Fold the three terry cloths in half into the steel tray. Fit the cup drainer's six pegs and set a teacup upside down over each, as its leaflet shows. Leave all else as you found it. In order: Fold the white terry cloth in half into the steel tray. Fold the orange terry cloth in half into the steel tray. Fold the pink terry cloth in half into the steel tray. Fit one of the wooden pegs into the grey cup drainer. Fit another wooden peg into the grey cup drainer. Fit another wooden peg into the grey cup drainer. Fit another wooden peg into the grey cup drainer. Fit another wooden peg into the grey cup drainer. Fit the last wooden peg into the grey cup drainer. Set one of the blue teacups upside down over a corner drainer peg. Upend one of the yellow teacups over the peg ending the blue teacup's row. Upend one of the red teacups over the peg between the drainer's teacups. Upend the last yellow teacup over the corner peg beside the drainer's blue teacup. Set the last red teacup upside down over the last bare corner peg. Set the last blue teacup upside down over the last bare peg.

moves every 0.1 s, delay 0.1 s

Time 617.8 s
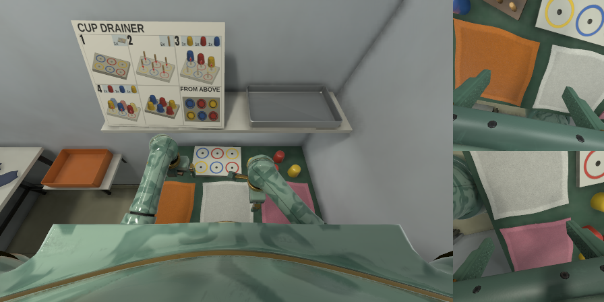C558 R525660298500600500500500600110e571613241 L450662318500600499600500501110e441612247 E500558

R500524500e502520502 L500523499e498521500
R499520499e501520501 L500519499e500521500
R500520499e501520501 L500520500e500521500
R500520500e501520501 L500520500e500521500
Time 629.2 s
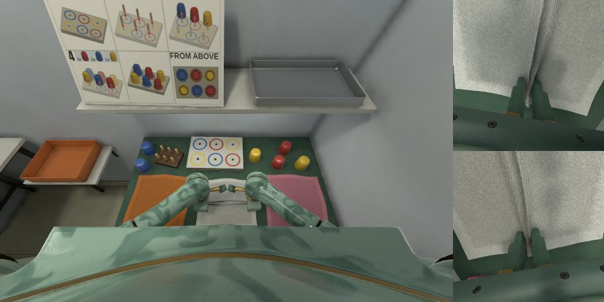C558 R526685296500600500497500600009e574611246 L476686295500600501503501400008e428612245 E500558

L499502499
hold
R501503499
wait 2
L499503499499500501500
R501502499
L499502499
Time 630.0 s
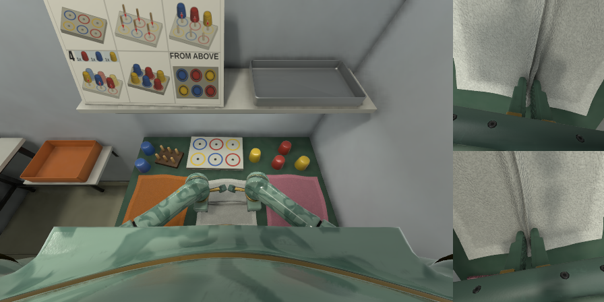C558 R526685296500600500497500600009e575611246 L476686295500600500503500400008e428612245 E500558

hold
R501503499
hold
hold
R501502499 L500503499
hold
hold
R501503500 L499502499
hold
hold
R501502499
L500503499
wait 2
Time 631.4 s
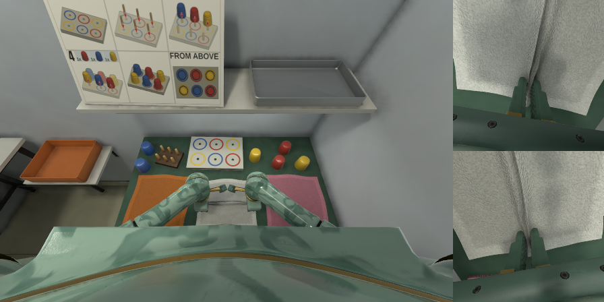C558 R526685296500600500497500600009e575611246 L476686295500600500503500400008e428612245 E500558

hold
R501503500
L499502499
hold
R501502499
hold
L500503499
hold
R501503500
hold
L499502499
hold
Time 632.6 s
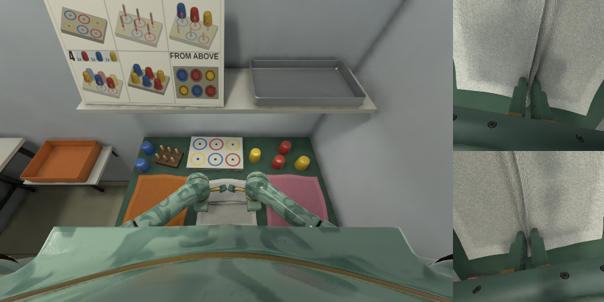C558 R526685296500600500497500600009e575611246 L476686295500600500503500400008e428612245 E500558

R501502499
hold
L500503499
hold
hold
hold
R501503499 L499502499
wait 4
R501502499 L500503499
hold
hold
R501503500 L499502499
hold
hold
R501502499
L500503499
hold
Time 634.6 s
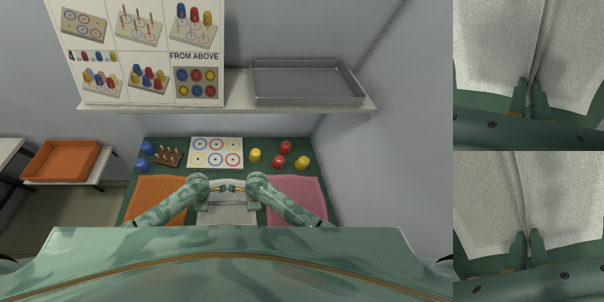C558 R526685296500600500497500600009e575611246 L476686295500600500503500400008e428612245 E500558

hold
hold
R501503499 L499502499
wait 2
R501500499 L499500499
R501497499 L499497499
R501493500 L499492499
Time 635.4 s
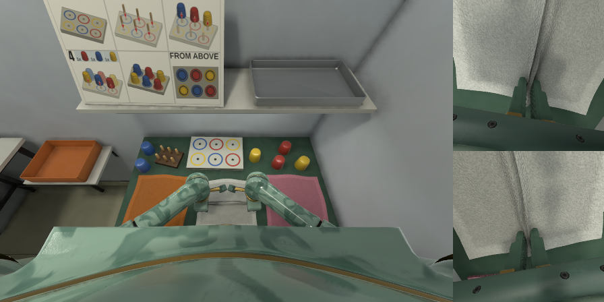C558 R526685296500600500497500600009e575611246 L476685295500600500503500400008e428612245 E500558

R500489500 L500488500
R500485500 L500486500
R500483500 L500483500
R500482500 L500482500
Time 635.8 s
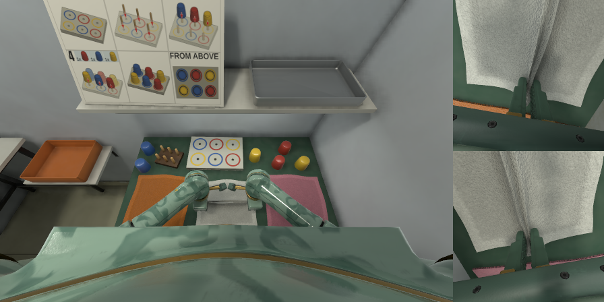C558 R526680296500600500497500600008e575611245 L476680295500600500502500400008e427612244 E500558

R500481500 L499481500
R500480500500500500500 L499480500
R500478501501500500500 L500478501501500500500
R500476503503500500500 L500476503503499500500
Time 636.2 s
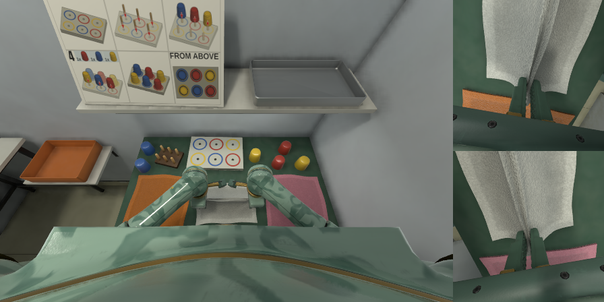C558 R526671296499600500497500600008e576611244 L476671295500600500502500400008e427612243 E500558

R500475504504500499500 L500475504505499500500
R500474504505500499500 L500474504505500500500
R500473504505500500500 L499473504505500501500
R500472504505500500500 L500472504505500501500
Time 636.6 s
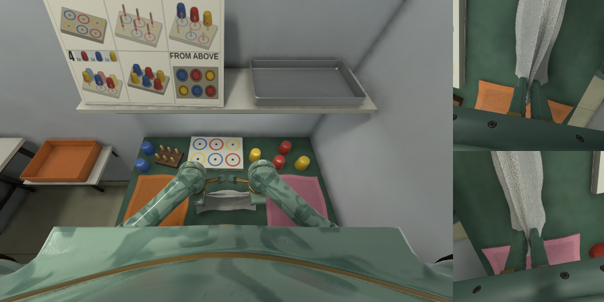C558 R526660298500600507497493600008e576612242 L476660297500600507503507400008e426612241 E500558

R500472505505500500500 L500472505505500500500
R500472505505500499500 L500472505505500500500
R500473505505500499500 L499473504505500500500
R500476504505500500500 L500476503504500500500
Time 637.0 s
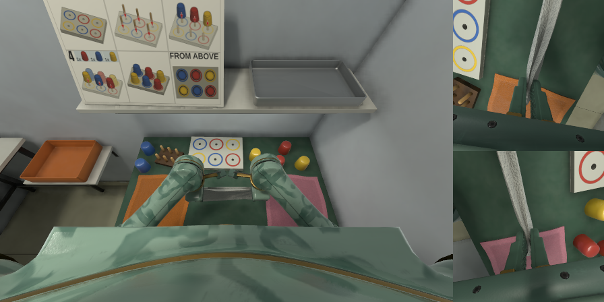C558 R526647300500599515497485599008e574612241 L476647299500599515502515401008e428612240 E500558

R500480503504500500500 L500480503503499501500
R500485502503500499500 L500485503503499501500
R500490502 L500489502
R500495501501500500500 L499494501501500500500
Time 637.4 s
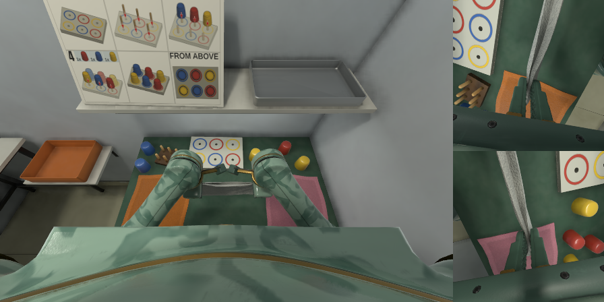C558 R526639301500598520497480598008e571613241 L476639300500598520503520402008e431613239 E500558

R500498500 L500498500
hold
hold
hold
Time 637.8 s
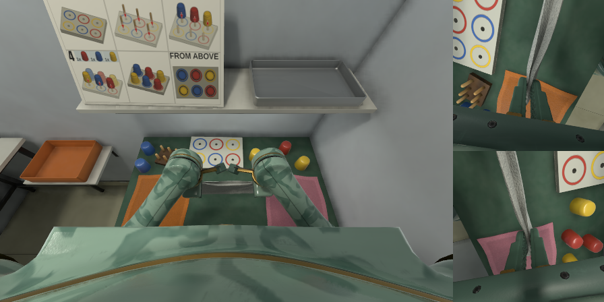C558 R526638301500598520497480598008e571613240 L476638300500598520503520402008e432613239 E500558

hold
B500500496
B498499484
L500500500 B496498467
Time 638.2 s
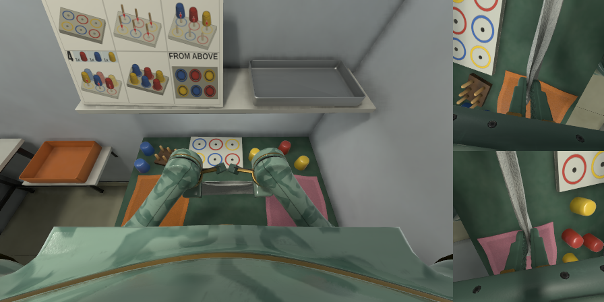C558 R526638301500598520497480598008e571613241 L476639300500598520503520402008e432613239 E500558

B494497452
B493496441
B492496436
B492496436
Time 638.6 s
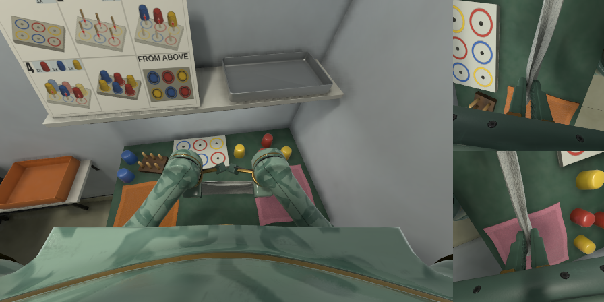C558 R526638301500598520497480598008e570613243 L476639300500598520503520402008e432613238 E500558

B493496441
B494496451
B496497466
B498499484
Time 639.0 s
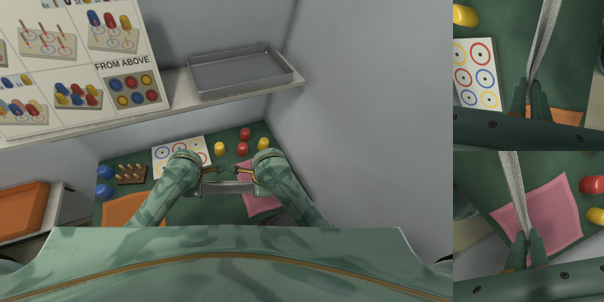C558 R526638302500598521497479598008e570613242 L476639300500598520503520402008e432613238 E500558

hold
hold
hold
hold
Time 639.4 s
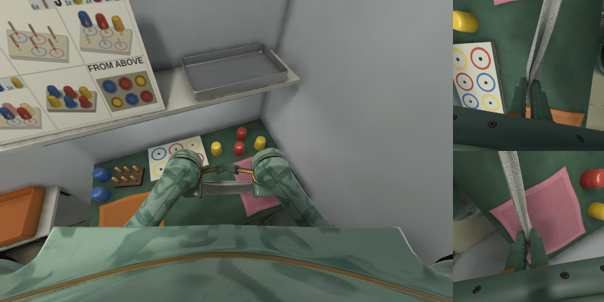C558 R526638301500598521497479598008e571613240 L476639300500598520503520402008e433613239 E500558

hold
hold
hold
hold
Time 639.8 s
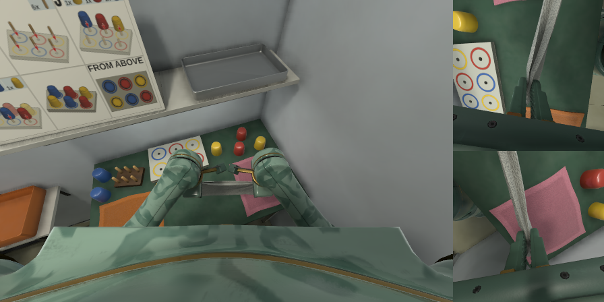C558 R526638301500598521497479598008e571613240 L476639300500598520503520402008e432613239 E500558

hold
hold
hold
hold
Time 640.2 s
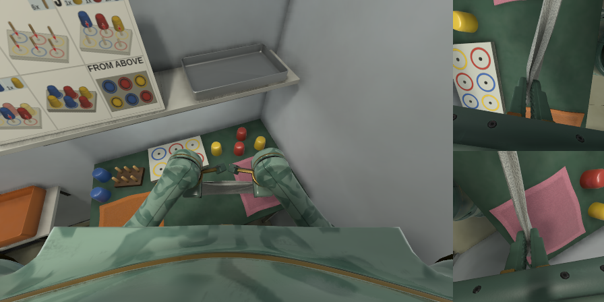C558 R526638301500598521497479598008e571613240 L476639300500598520503520402008e432613239 E500558

hold
hold
hold
hold
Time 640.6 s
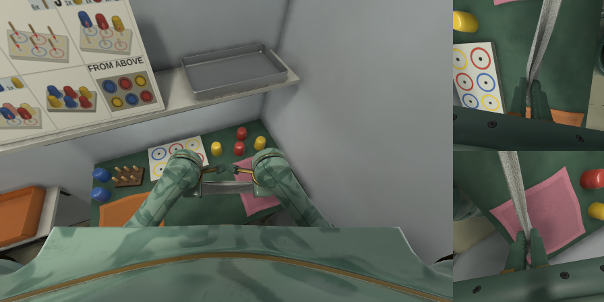C558 R526638301500598521497479598008e571613240 L476639300500598520503520402008e432613239 E500558

hold
hold
hold
hold
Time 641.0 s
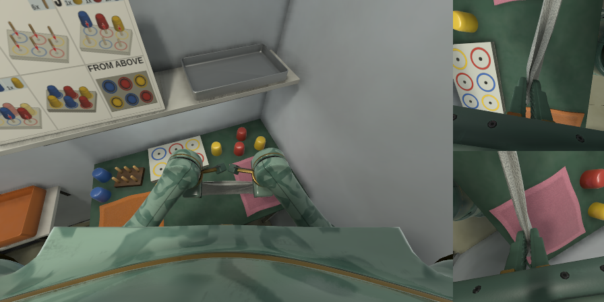C558 R526638301500598521497479598008e571613240 L476639300500598520503520402008e432613239 E500558

hold
hold
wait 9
Le493499506
Le478495519
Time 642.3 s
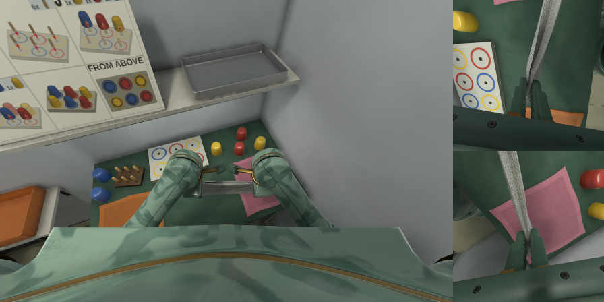C558 R526638301500598521497479598008e571613240 L476639300500598520503520402008e432613239 E500558

L500500500e467489530
Le464485536
L500500500e466481538
Le469478539
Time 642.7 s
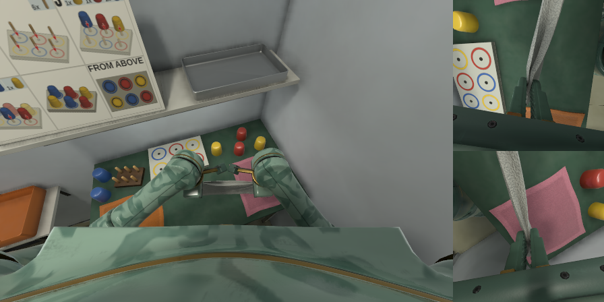C558 R526638301500598521497479598008e571613240 L476639300500598521503521402008e421609250 E500558

Le473474539
L500500499499501499500e477472538
Le481470537
Le485469536
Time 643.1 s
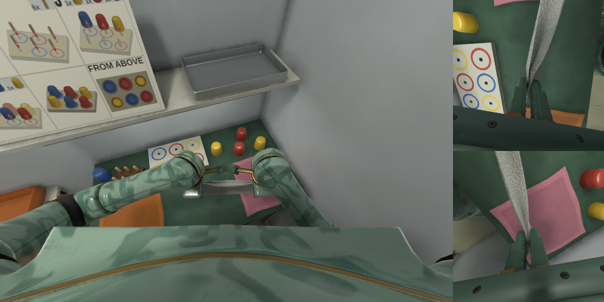C558 R526639301500598521497479598008e571613240 L476639300500598521503521402008e409598267 E500558

Le490468535
L500499500500501500500e494467533
L500499500e497465532
Le500464531
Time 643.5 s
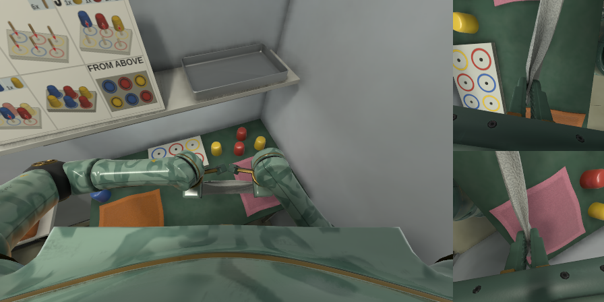C558 R526638301500598521497479598008e571613240 L476639300500598521503521402008e404585281 E500558

Le503464529
Le507463528
L500500499e510461527
R500499501 L499499500e512464523
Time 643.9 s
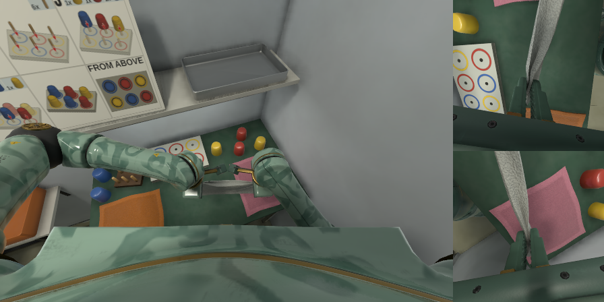C558 R526638301500598521497479598008e571613240 L476639300500598521503521402008e406570294 E500558

R499495504502499501500 L499495503501499501500e508476514
R498491509504498501500 L499490505503498501500e504488506
R497486514506496501500 L498486507505497501500e502491504
R496482519507495501500 L498482509507495501500
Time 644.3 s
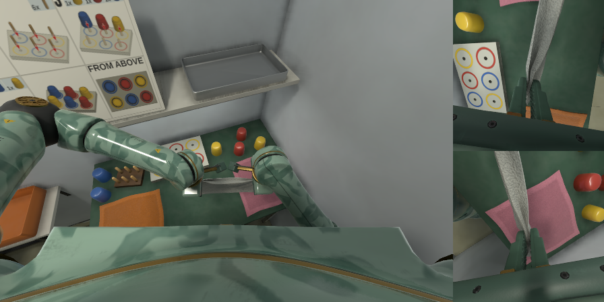C558 R525636304498597524495476597008e571612242 L475636302499597524505524403008e409559301 E500558

R495476525509493502500 L498476513509493502500
R495473528511492503500 L497473515511492503500
R495472529512492503500 L497472515512492503500
R494471529512492502500 L497472515511492502500
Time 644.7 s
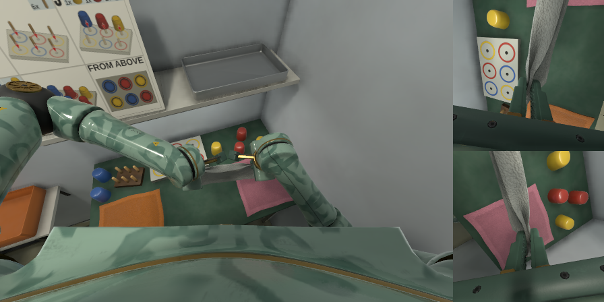C558 R523625315492592537486462591008e573611250 L474625308493592538514538409008e412553303 E500558

R494471529512492502500 L497471515511492502500
R494471529512492502500 L496470515512492503500
R495469527512492503500 L497470514512492503500
R496467524511493503500 L498468514511492503500
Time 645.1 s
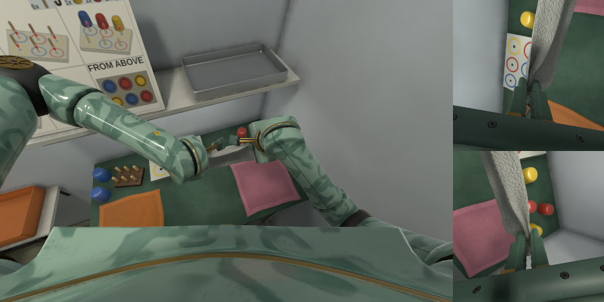C558 R520613328484584552476446581008e577607261 L473612314484584552523554419008e416544307 E500558

R498466520510495502500 L499466513510495503500
R499465517508498502500 L499465511508498502500
R500463513507499503500 L500464510507499502500
R501461511507500503500 L501462510506499503500
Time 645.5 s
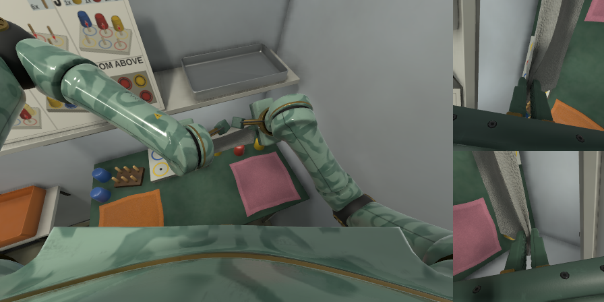C558 R519598337478576561474435571008e578602270 L472598320478576561526565428008e421531308 E500558

R502461510507500502500 L502461510506500503500
R502461509506500502500 L502461509506500503500
R502461509506500502500e489489518 L502461509506500502500e503472494
R502461510506501502500 L502461510507499502500e502474493
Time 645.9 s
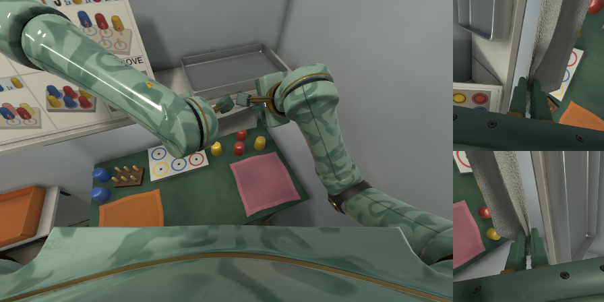C558 R520581341475569568476428565008e575598278 L473581324476569568523572435008e423517307 E500558

R502461511507500502500 L502461511507499502500e502474492
R503462512506500502500 L503462511506500503500e502475491
R504462512504500502500 L504463512504500502500e496481492
R505463512 L504464513
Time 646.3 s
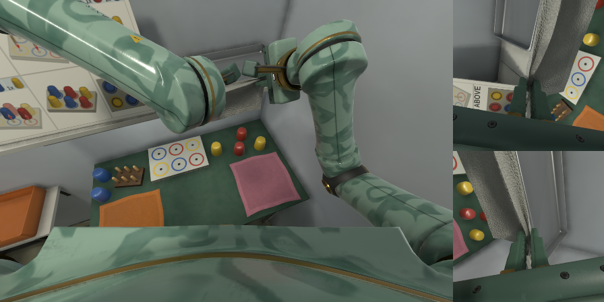C558 R521564346473562573479422559008e572592286 L474564329473562573521578441008e423506303 E500558

R505464514e501471525 L504464515
R505465515e513464525 L505465515
R506470513e520464521 L505470513
R506475510e518470515 L505476510
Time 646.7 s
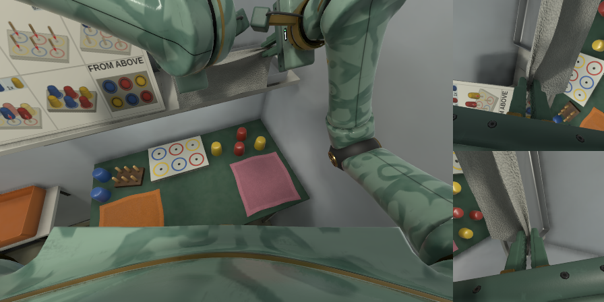C558 R523549352473562574479421558008e573579297 L476549335473562574521578441008e421501300 E500558

R504482507e510480509 L504482507
R502487505 L502487505
R500493502 L500493503
hold
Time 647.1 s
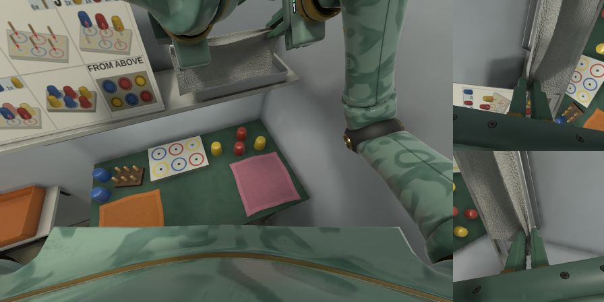C558 R525542355473562574479421558008e577569302 L478542338473562574521578441008e421498299 E500558

hold
L500500499501500500500
hold
hold
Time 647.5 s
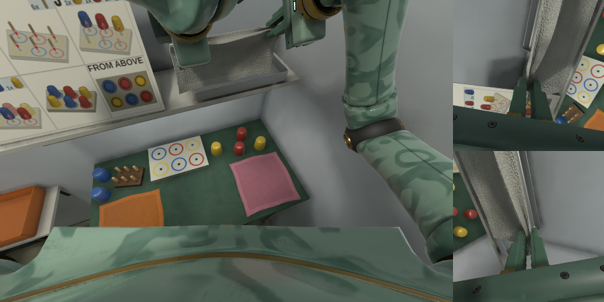C558 R525542355473562574479421558008e577569302 L478542338473562574521579442008e421498299 E500558

R500499499
hold
hold
hold
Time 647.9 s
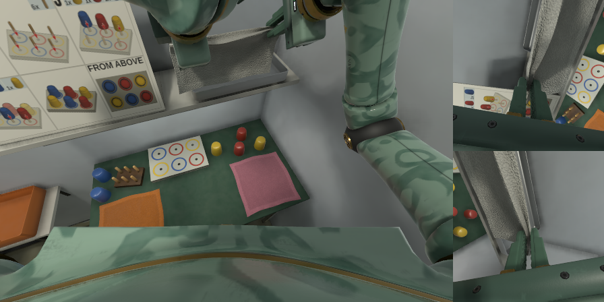C558 R525542355473562574479421558008e577569302 L478542338473562574521579442008e421498299 E500558

hold
hold
R501500500 L500499500
R501500504 L501499504
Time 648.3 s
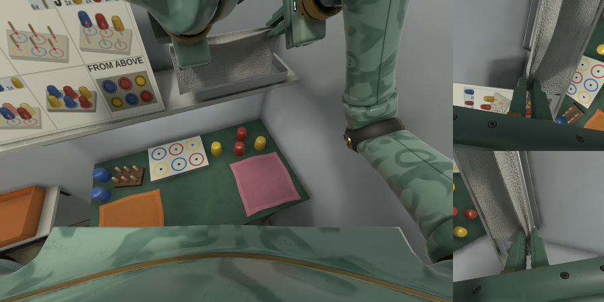C558 R525542355473562574479421558008e578569302 L478542338473562574521579442008e421498299 E500558

R501499509 L501500509
R501499514499501500500 L501500514499499500500
R502499519 L501499519
R503500524499500499500e490498503 L502499524499500500500
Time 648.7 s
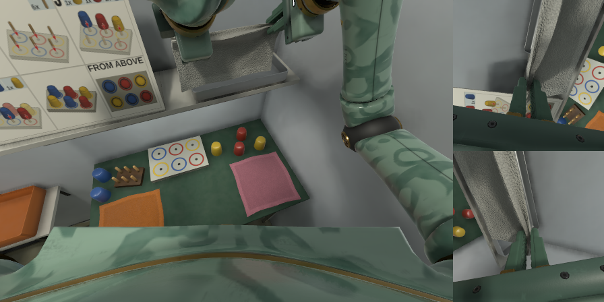C558 R525542360473563573479422559008e576568303 L478542343473563573521578441008e421500300 E500558

R504500528499500499500 L503499528499500499500
R504499530499500499500 L503499530499500499500e504522510
R504499531499500499500 L503499530499501500500
R504499530 L503500530499501500500
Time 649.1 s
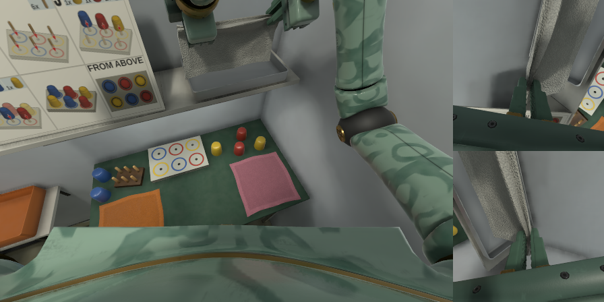C558 R527542373474565571478424561008e573566305 L479542356473565571522576439008e423508304 E500558

R504499529499501500500 L502500530499500499500
R503501529 L501500529499500499500
R501501528499501499500 L501501528499500499500
R500502527499500499500 L499503527499500499500
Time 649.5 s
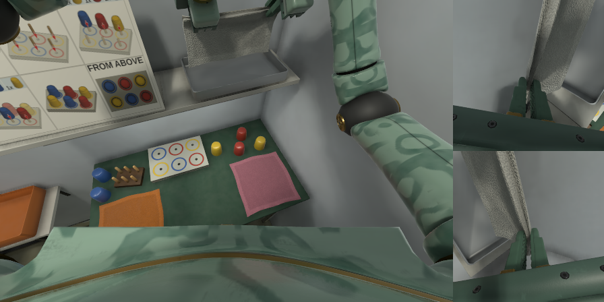C558 R527542386475567570478426563008e570560307 L480542369474567569523574437008e426514307 E500558

R500504526499500499500 L498504526499500500500
R499505524499500499500 L498504525499500500500
R499505523499501500500 L497504523499501499500
R498506522499501500500 L496506521499501499500
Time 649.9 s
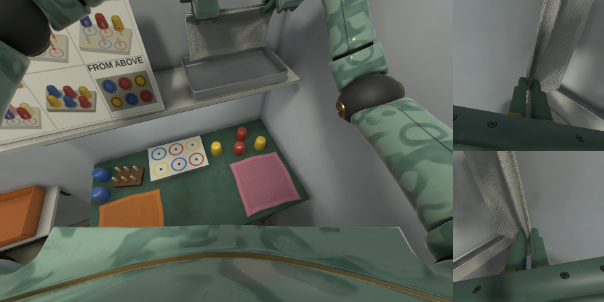C558 R527544397475569568476428565008e567553309 L479544380475569567524572435008e431519309 E500558

R498507519499500499500 L496507519499500500500
R498508516499500499500 L497508517499500500500
R498509514 L497509514
R498508511 L497508510
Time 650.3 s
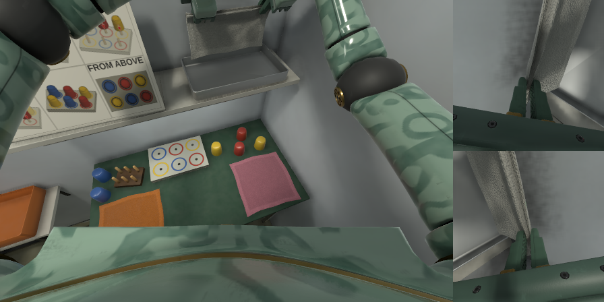C558 R525548406476571566476430567008e563546311 L478548389476571566524570433008e435522310 E500558

R498507507500501499500 L497507507500500500500
R499505504499501499500 L497505504
R500504503 L498504502500500500500
R500502501500500500500
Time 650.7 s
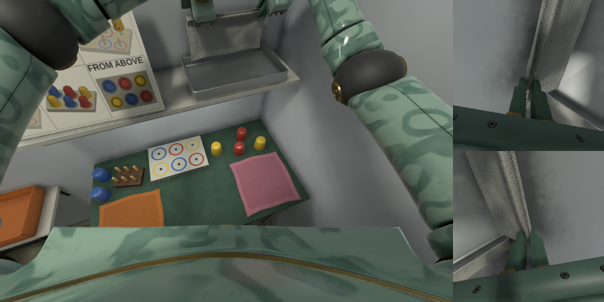C558 R525551409477572566476430568008e560543311 L477551392476571566524570433008e436525310 E500558

hold
hold
hold
hold
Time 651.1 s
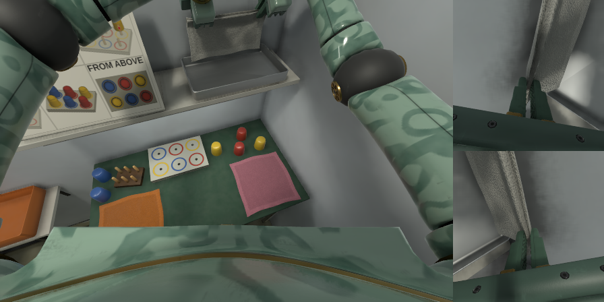C558 R524552409477572566476430567008e560543311 L477552392476572566524570433008e436525310 E500558

hold
R501501499 L500501499
R501503498 L500503498
R501506497 L500505497
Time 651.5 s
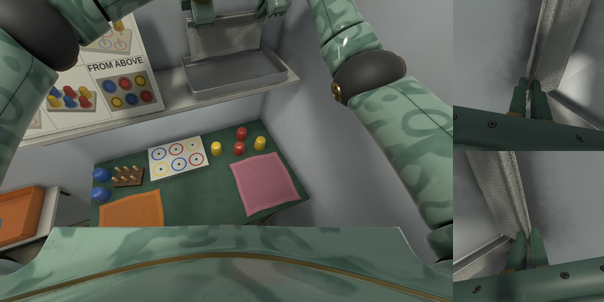C558 R525552409477572566476430568008e560543311 L477552392476571566524570433008e436525310 E500558

R501507497 L500507497499500500500
R501509496 L501509496
R502511494499500500500 L502510494
R503511493 L502510493499500499500
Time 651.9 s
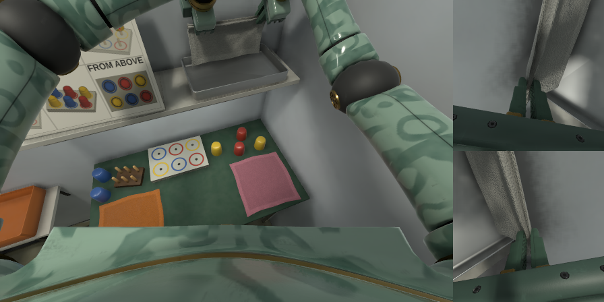C558 R525556408477572566476430568008e561547311 L477556391476572565524569432008e435527310 E500558

R503510492499500500500 L502509492
R503509491498500499500 L502509491499500499500
R503509490 L503510490498500500500
R503510490 L503509490498500500500
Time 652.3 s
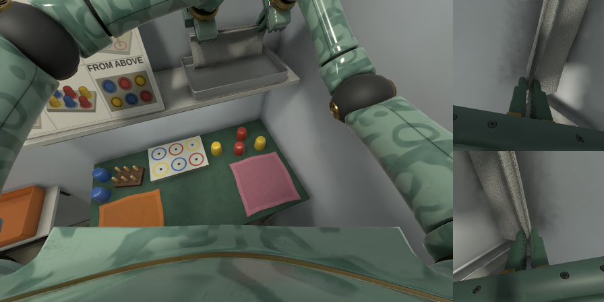C558 R526560404477573564475432569008e563552310 L478560387477573564525568431008e433529310 E500558

R504509490498500499500 L503509490498500500500
R504509490 L503509490498500499500
R503509491498500500500 L503509490
R503509491 L503509490498500500500
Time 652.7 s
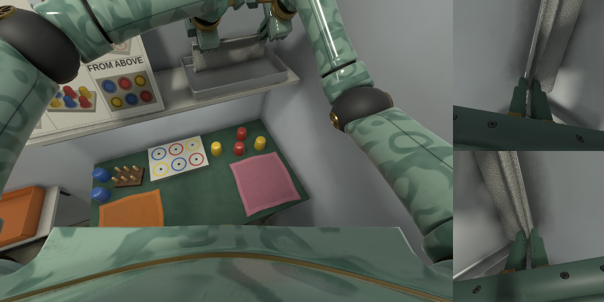C558 R527565400477574563475433570008e566558308 L480564383478575563526566430008e432531310 E500558

R504509490498500499500 L503509491
R504509490 L503509491498500499500
R503509490498500499500 L503508490
R503509491 L503508490
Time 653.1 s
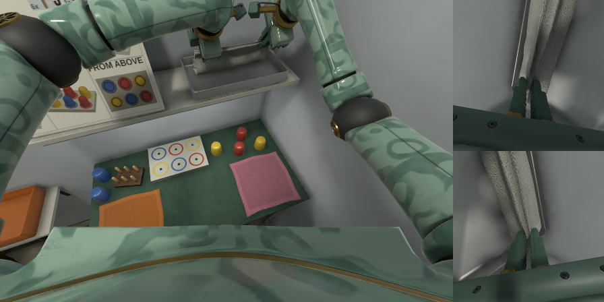C558 R529569396478576561474435571008e568563306 L481568379478576561526565428008e431532310 E500558

R503509491498500499500 L503509490498499500500
R503509490 L503509490
R504509490 L503509490498500499500
R503509490498500500500 L503509490
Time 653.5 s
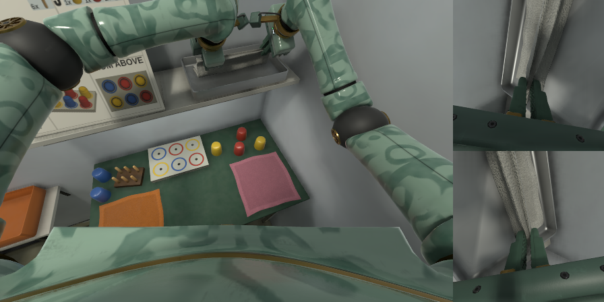C558 R530573392479577560474436573008e570567304 L483572375478577559526563427008e431534310 E500558

R503508490 L503509490498500499500
R504508490498500499500 L503508490
R504508490498500499500 L503507490498500499500
R504508489497500499500 L504508489497500499500
